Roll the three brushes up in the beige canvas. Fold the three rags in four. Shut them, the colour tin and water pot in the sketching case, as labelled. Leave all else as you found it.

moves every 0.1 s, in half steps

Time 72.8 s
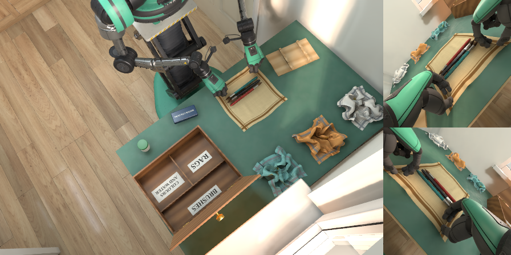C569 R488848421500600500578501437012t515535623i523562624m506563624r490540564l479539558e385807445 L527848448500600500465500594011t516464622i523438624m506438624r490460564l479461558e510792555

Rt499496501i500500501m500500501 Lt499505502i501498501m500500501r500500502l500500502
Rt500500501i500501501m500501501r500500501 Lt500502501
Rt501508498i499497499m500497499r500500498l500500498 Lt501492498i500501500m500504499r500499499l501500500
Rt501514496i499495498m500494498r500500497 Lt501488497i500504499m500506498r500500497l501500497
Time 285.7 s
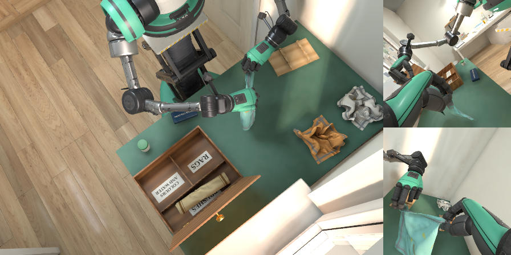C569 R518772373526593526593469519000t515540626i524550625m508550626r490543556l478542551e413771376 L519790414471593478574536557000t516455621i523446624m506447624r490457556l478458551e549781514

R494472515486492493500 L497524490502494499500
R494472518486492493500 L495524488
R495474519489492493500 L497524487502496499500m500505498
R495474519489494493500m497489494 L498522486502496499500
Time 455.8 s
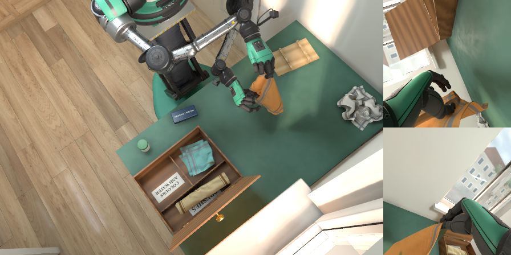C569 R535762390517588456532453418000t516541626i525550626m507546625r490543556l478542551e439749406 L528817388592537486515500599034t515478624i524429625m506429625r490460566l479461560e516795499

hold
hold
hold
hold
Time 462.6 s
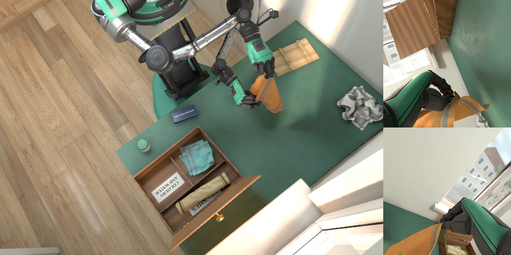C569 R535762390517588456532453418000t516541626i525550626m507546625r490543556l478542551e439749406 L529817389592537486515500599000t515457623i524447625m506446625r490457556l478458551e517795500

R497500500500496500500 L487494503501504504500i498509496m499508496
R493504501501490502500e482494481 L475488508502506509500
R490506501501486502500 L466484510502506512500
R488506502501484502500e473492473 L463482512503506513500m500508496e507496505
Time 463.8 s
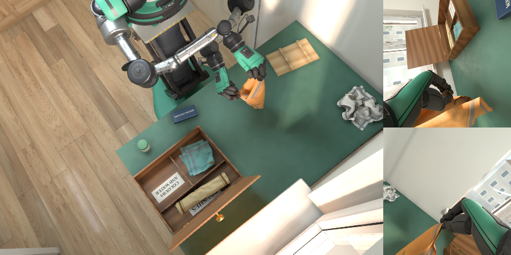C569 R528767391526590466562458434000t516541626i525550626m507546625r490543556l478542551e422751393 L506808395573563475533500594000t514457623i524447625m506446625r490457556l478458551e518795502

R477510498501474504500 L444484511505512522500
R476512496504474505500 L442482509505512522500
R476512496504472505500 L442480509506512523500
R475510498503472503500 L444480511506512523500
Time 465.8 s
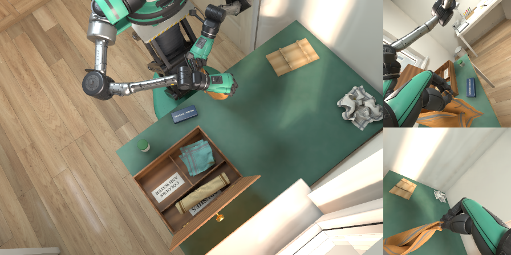C569 R500780386528596501595472511000t516541626i525549625m507546625r490543556l478542551e381753385 L469786420496597476565521573000t514457623i524448624m506446625r490457556l478458551e516797505

R477508491501480504500 L492480509504508515500
R477508491501482504500 L494480508503508513500
R479508494503484503500 L494482505503508513500
R483506496503488503500 L494484502503506510500
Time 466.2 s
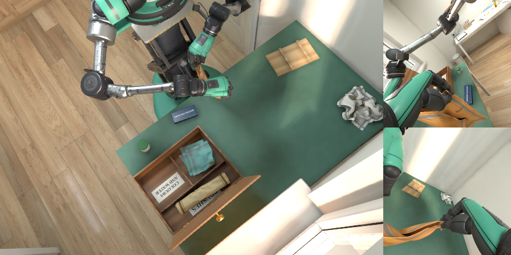C569 R496781385526596506594474523000t516541626i525549625m507546625r490543556l478542551e379754385 L467782422485597480567525570000t514457623i524448624m506446625r490457556l478458551e515797504

R489502496501492502500 L497490503502504506500
R496500498
hold
L500500500
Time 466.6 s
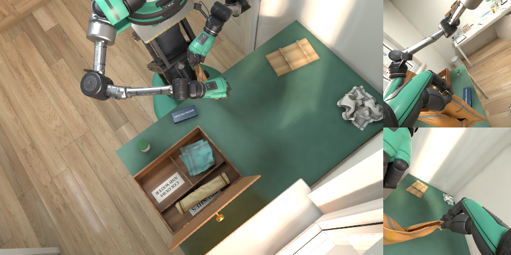C569 R494782385525597507593474526000t516542626i525549625m507546625r490543556l478542551e379754385 L466781422482597481567526569000t514457623i524448624m506446625r490457556l478458551e515797503

hold
hold
hold
hold
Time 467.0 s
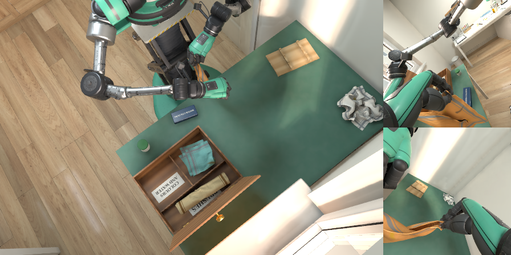C569 R494782385525597507593474526000t516542626i525549625m507546625r490543556l478542551e379754385 L466781422482597481567526569000t514457623i524448624m506446625r490457556l478458551e515797503

R503506495504504499500 L509496498500498500500
R507512486510510499500 L522492495
R509518480514514501500 L530488493502496499500
R510518478517516502500 L532488492504496499500
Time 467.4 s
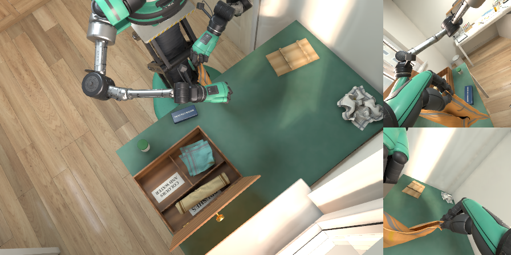C569 R496784382525596513595473518000t516541626i525549625m507546625r490543556l478542551e380756386 L471779421483597481566525571000t514457623i524448624m506446625r490457556l478458551e517796503

R509522480520518502500 L536486490503496497500
R509522480521520500500e503506500 L539484491503496497500
R509522482523520499500 L544482490503496497500
R509522482523522499500 L545482488503496497500
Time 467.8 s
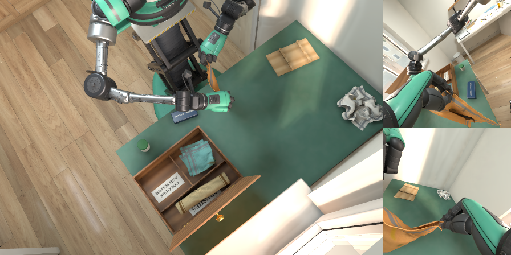C569 R498789378527593524596472500000t516541626i525549625m507546625r490543556l478542551e381757386 L479776419485597483565522573000t514457623i524448624m506446625r490457556l478458551e520793500

R508524485524522501500 L547480487503496497500
R507524489526524499500 L549480487503496497500
R504522492527524501500 L549480487503494497500
R503520495527526501500 L549480487503494497500
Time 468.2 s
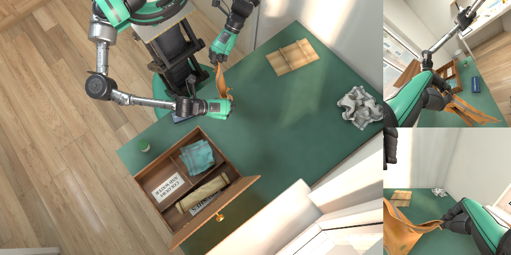C569 R499794376532588535594474479000t516541626i525550626m507546625r490543556l478542551e380760387 L489772416488598485562519576000t514457623i524448624m506446625r490457556l478458551e524789498

R504518499527526501500 L549480487503496497500
R504518502526524499500 L551480486503496497500
R504516505526524499500 L551480486505494496500
R504512507527524501500 L549480487505494496500
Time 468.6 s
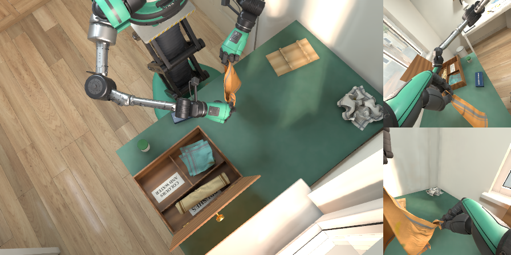C569 R500797377539580545589481458000t516542626i525550626m507546625r490543556l478542551e379762388 L500768413490599488560516578000t514457623i524448624m506446625r490457556l478458551e527784495

R503508510527524501500 L548482489502494496500
R503506513524522501500e490494501 L546482490502496496500
R503504516521520500500 L544482490503496497500
R503500516521520500500 L541482489503496497500
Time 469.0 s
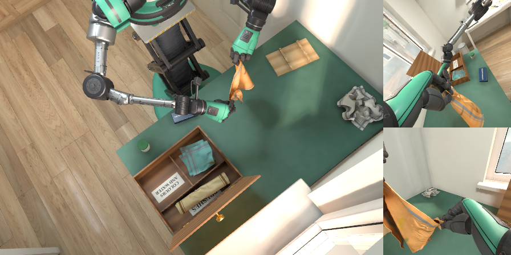C569 R501798380546572551581490442000t516542626i525550626m507546625r490543556l478542551e377761388 L510765411492599489558513581000t514457623i524448624m506446625r490457556l478458551e530779493

R504502517521518500500 L536486490503496497500
R506500516518518500500 L534486490
R504498515517514502500 L529488491502496499500
R503496513514512501500t501525490 L526490494
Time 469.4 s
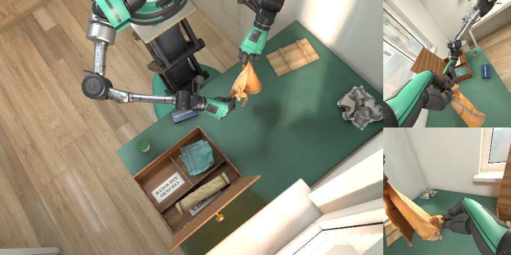C569 R502797383552566555574498432000t516542626i525550626m507545625r490543556l478542551e376761388 L516762409494599491556511582000t514457623i524448624m506446625r490457556l478458551e532775491

R502496509508508501500t500516494i498495498m499499498r500499502l500499501 L516494497
Rt498495499i500509501m500513501r500499504l501498505
Rt499486499i499516500m501519502r500496507
Rt499485499i498518499m500523501r500498508l501498507
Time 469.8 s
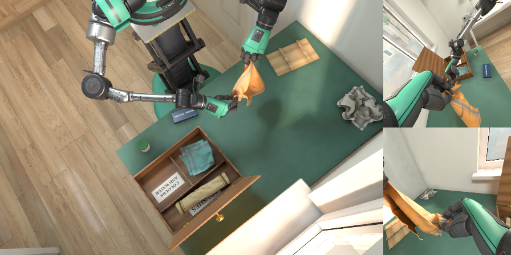C569 R503797384553565555572500430002t516539625i525557626m507555625r490541560l479540555e376761388 L518762408494599491556511582000t514457623i524448624m506446625r490457556l478458551e533774491

Rt499483499m499516500
Rt499491499i499506499m499507499
Rt499496500i500501500
Rr500500501
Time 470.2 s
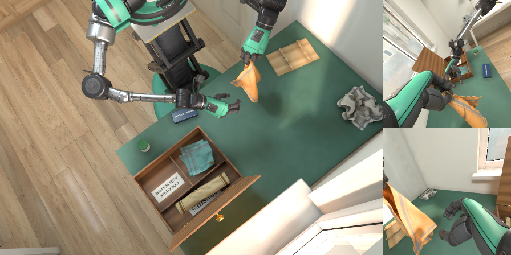C569 R503797384553565555572500430031t515524624i523569625m506570625r490540566l479539559e376761388 L518762408494599491556511582000t514457623i524448624m506446625r490457556l478458551e533774491

hold
hold
hold
hold
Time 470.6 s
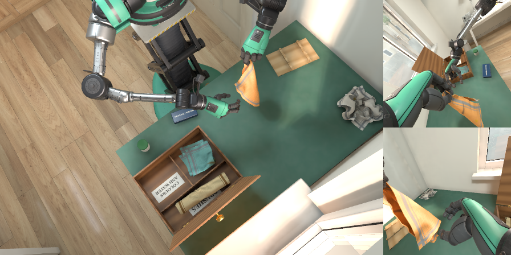C569 R503797384553565555572500431030t515524625i524569625m506570625r490540566l479539559e376761388 L518762408494599491556511582000t514457623i524448624m506446625r490457556l478458551e533774491

hold
hold
hold
R499502498
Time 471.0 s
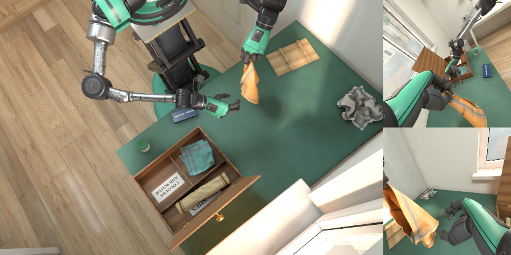C569 R503797384553565555572500431030t515524625i524569625m506570625r490540566l479539559e376761388 L518762408494599491556511582000t514457623i524448624m506446625r490457556l478458551e533774491

R491512492503500497500
R481524487505500496500
R478534487505500496500
R485538489503500495500
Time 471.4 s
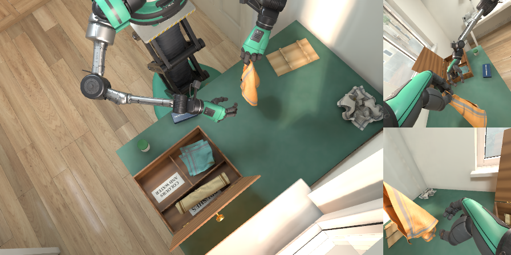C569 R500802382554562557572500431030t515524625i524569625m506570625r490540566l479539559e374763389 L518762408494599491556511582000t514457623i524448624m506446625r490457556l478458551e533774491

R491542492505500496500
R495542497505500496500
R496542498505500496500
R499540498503500495500
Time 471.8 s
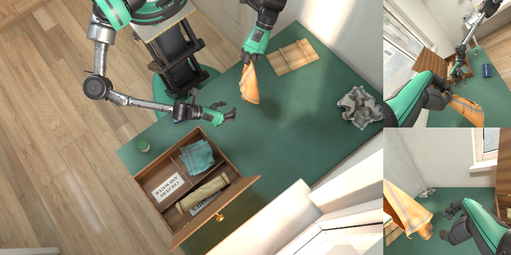C569 R499810381556559558572500431030t515524625i524569625m506570625r490540566l479539559e373768391 L518762408494599491556511582000t514457623i524448624m506446625r490457556l478458551e533774491

R499526498
R500510500
hold
hold
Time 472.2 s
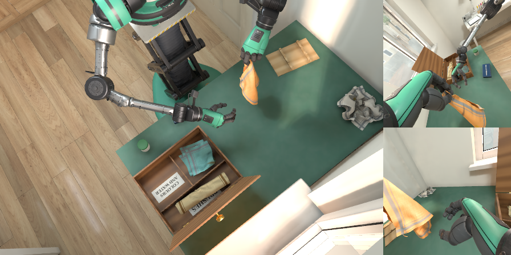C569 R499813381557557559572500431030t515524625i524569625m506570625r490540566l479539559e374771393 L518762408494599491556511582000t514457623i524448624m506446625r490457556l478458551e533774491

hold
hold
hold
hold
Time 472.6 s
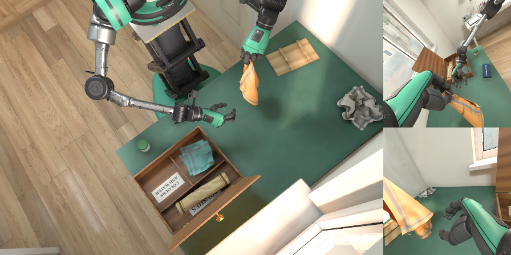C569 R499813381557557559572500431030t515524625i524569625m506570625r490540566l479539559e374771393 L518762408494599491556511582000t514457623i524448624m506446625r490457556l478458551e533774491

hold
hold
hold
hold
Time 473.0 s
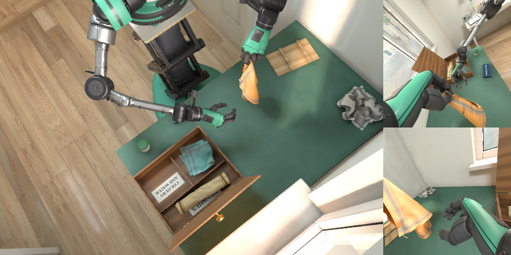C569 R499813381557557559572500431030t515524625i524569625m506570625r490540566l479539559e374771393 L518762408494599491556511582000t514457623i524448624m506446625r490457556l478458551e533774491

hold
hold
hold
hold
